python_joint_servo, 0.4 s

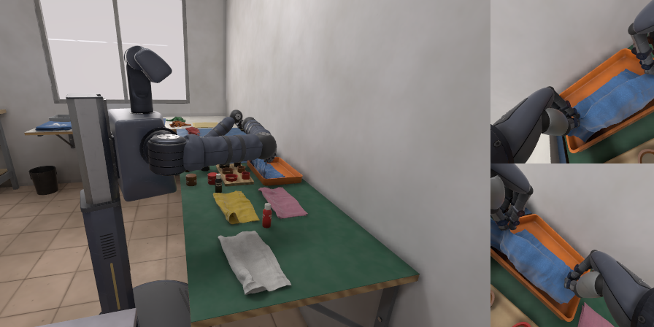R joints 87 3 -86 73 48 -81 78, 641 75 116, 6 3 -100, 99 -9 6, 0, tips 18 42 125, 21 50 125, 8 51 126, -13 47 121, -28 49 109. L joints 53 18 -9 77 32 -89 -8, 692 250 116, 4 -6 -100, -95 29 -6, 0, tips 15 -39 125, 22 -51 126, 3 -48 126, -13 -47 122, -28 -49 109. Torso joints 601. Base. Camera -113 -931 522, 50 80 -33, 85 -52 3
right.servo_j([1.527, 0.051, -1.498, 1.279, 0.833, -1.422, 1.358])
right.gripper.move(0.000)
right.move_thumb(0.018, 0.042, 0.125)
right.move_index(0.021, 0.050, 0.125)
right.move_middle(0.008, 0.051, 0.126)
right.move_ring(-0.013, 0.047, 0.121)
right.move_little(-0.028, 0.049, 0.109)
left.servo_j([0.927, 0.309, -0.153, 1.349, 0.561, -1.549, -0.133])
left.gripper.move(0.000)
left.move_thumb(0.015, -0.039, 0.125)
left.move_index(0.022, -0.051, 0.126)
left.move_middle(0.003, -0.048, 0.126)
left.move_ring(-0.013, -0.047, 0.122)
left.move_little(-0.028, -0.049, 0.109)
torso.move(0.601)
base.move(0.000, 0.000, 0.000)

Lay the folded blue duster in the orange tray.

right.servo_j([1.524, 0.037, -1.522, 1.201, 0.831, -1.362, 1.325])
right.move_thumb(0.021, 0.087, 0.096)
right.move_index(0.018, 0.024, 0.112)
right.move_middle(0.005, 0.038, 0.119)
right.move_little(-0.028, 0.050, 0.109)
left.servo_j([0.949, 0.288, -0.166, 1.268, 0.546, -1.482, -0.156])
left.move_thumb(0.022, -0.086, 0.097)
left.move_index(0.019, -0.024, 0.112)
left.move_middle(0.005, -0.034, 0.117)
left.move_ring(-0.013, -0.047, 0.121)
left.move_little(-0.028, -0.050, 0.109)
torso.move(0.604)
